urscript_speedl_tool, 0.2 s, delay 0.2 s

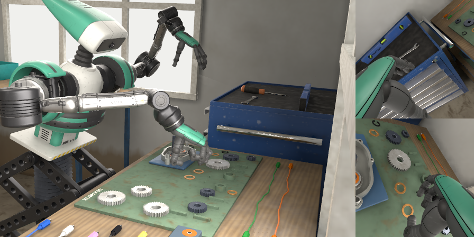R 52 382 1048, -1 100 0, 97 0 26, 25, tips 16 19 107, 16 76 108, 6 44 74, -10 40 66, -22 39 59. L 49 156 1608, 0 100 0, -92 0 39, 96, tips 15 12 123, 21 -106 124, 4 -106 125, -13 -107 122, -28 -104 102. Base. Camera 422, 1 23 97, 100 -5 0

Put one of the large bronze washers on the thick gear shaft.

speedl(in_tool([0.000, 0.000, 0.000, 0.00, 0.00, 0.00]), a=5) # right
rq_move(197) # right
set_thumb([-0.002, -0.022, 0.007]) # right
set_index([-0.006, 0.034, 0.011]) # right
set_middle([0.000, 0.000, 0.006]) # right
set_ring([0.000, 0.000, 0.006]) # right
set_little([0.000, -0.003, 0.007]) # right
speedl(in_tool([0.000, 0.000, 0.000, 0.00, 0.00, 0.00]), a=5) # left
rq_move(0) # left
set_thumb([0.000, 0.000, 0.000]) # left
set_index([0.000, 0.000, 0.000]) # left
set_middle([0.000, 0.000, 0.000]) # left
set_ring([0.000, 0.000, 0.000]) # left
set_little([0.000, 0.000, 0.000]) # left
set_base([0.000, 0.000, 0.00])
